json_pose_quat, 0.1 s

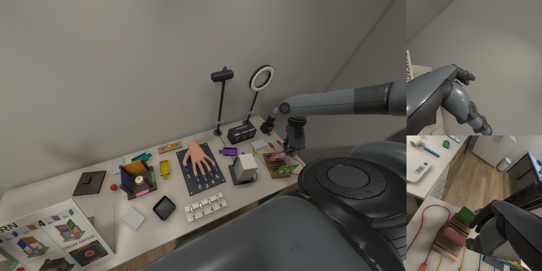R 310 -551 968, 22 -8 -97, -92 30 -24, 23, tips 17 27 123, 25 67 125, 6 66 124, -13 41 66. L 370 431 1306, 84 -54 5, -53 -81 25, 96, tips 17 13 122, 29 -106 123, 6 -107 125, -18 -107 121. Base. Head -23 51. Camera 120 -31 1526, 58 -25 -78, -40 -92 0
{"right": {"position": [0.310, -0.551, 0.968], "rotation": [0.067, -0.584, 0.803, -0.100], "gripper": 0.023, "thumb": [0.017, 0.027, 0.123], "index": [0.025, 0.067, 0.125], "middle": [0.006, 0.066, 0.124], "ring": [-0.013, 0.041, 0.066]}, "left": {"position": [0.370, 0.431, 1.306], "rotation": [0.289, 0.682, -0.107, 0.663], "gripper": 0.096, "thumb": [0.017, 0.013, 0.122], "index": [0.029, -0.106, 0.123], "middle": [0.006, -0.107, 0.125], "ring": [-0.018, -0.107, 0.121]}, "base": [0.000, 0.000, 0.000], "head": [-0.410, 0.889]}

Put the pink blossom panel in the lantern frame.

{"right": {"position": [0.308, -0.556, 0.962], "rotation": [0.069, -0.584, 0.802, -0.104], "gripper": 0.022, "index": [0.025, 0.066, 0.124], "middle": [0.006, 0.065, 0.124], "ring": [-0.013, 0.041, 0.067]}, "left": {"position": [0.370, 0.432, 1.306]}}
